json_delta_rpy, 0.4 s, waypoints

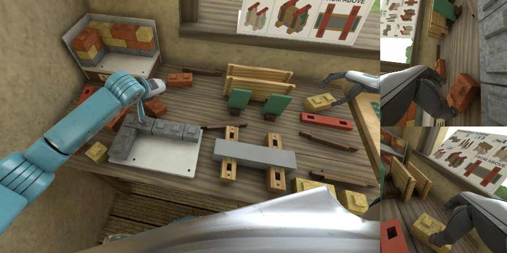R 446 -627 71, 20 29 -93, 97 5 23, 64, tips 15 7 124, 21 86 125, 4 86 125. L 588 22 68, 44 26 -86, -51 86 0, 64, tips 15 -7 124, 21 -86 125, 4 -87 125. Base. Camera 130 -16 547, 52 -12 -84, -23 -97 0

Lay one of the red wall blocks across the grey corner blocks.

{"right": {"position": {"x": 0.0, "y": -0.1, "z": -5.2}, "rotation": {"roll": -0.4, "pitch": 0.1, "yaw": -0.4}, "thumb": {"thumb_x": 0.1, "thumb_y": -0.5, "thumb_z": 0.0}, "index": {"index_x": 0.0, "index_y": -0.4, "index_z": 0.0}, "middle": {"middle_x": -0.5, "middle_y": 0.6, "middle_z": 0.0}}, "left": {"position": {"x": -0.1, "y": 0.1, "z": 0.1}, "grip": 0.66, "thumb": {"thumb_x": 0.2, "thumb_y": -0.3, "thumb_z": 0.0}, "index": {"index_x": 0.3, "index_y": 0.0, "index_z": 0.0}, "middle": {"middle_x": 0.0, "middle_y": 0.2, "middle_z": 0.0}}}
